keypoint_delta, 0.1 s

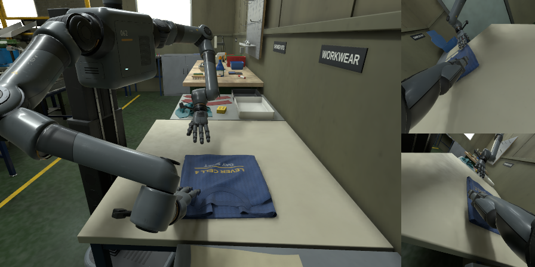R -69 466 487, 6 98 21, 25 -21 95, 28, tips 58 103 74, 33 142 97, 6 152 102, -22 144 97. L -15 436 954, 1 98 -20, -7 20 98, 29, tips 58 -103 74, 33 -143 97, 6 -154 101, -22 -144 97. Base. Camera 1268, 0 39 92, 100 1 0

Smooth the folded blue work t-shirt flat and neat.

R504489499495500492503500499t500500500i500500500m500501499r500499500 L514491505500499500501502509t500500500i500500500m500501501r500500500 B500500500
